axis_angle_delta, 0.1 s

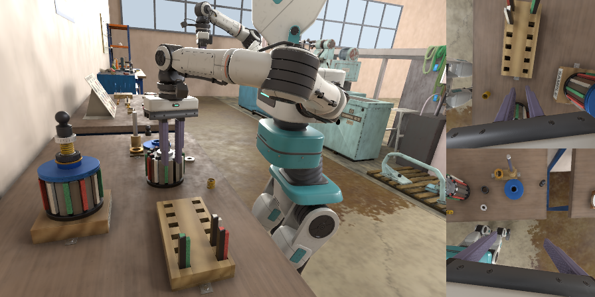R 350 -368 349, 0 0 -100, 0 -100 0, 128. L 469 239 150, 1 0 -100, 90 43 1, 27. Base. Camera 446 897 419, -16 -93 -33, -99 15 6

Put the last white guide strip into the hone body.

right position: 0.0 0.0 0.0; rotation: -0.93 -0.37 -0.02 0.1
left position: -2.8 5.8 -0.5; rotation: 0.00 0.13 -0.99 4.3
base: 0.0 0.0 0.0
